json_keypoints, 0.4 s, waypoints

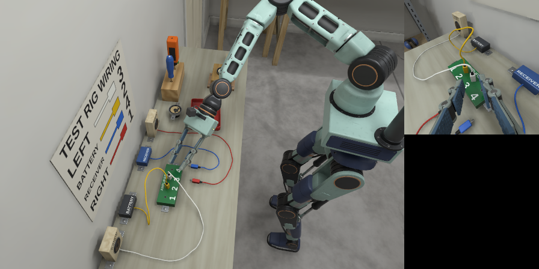R 542 340 78, 27 75 -60, 96 -27 9, 32. Camera 310 846 902, 18 -60 -78, -95 -31 2
{"arm": {"points": [509.5, 249.7, 149.9, 516.7, 347.1, 75.5, 566.7, 332.9, 80.0]}}

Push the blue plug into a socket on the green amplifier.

{"arm": {"points": [491.6, 250.1, 188.5, 491.5, 328.5, 94.0, 541.3, 329.8, 109.4]}}
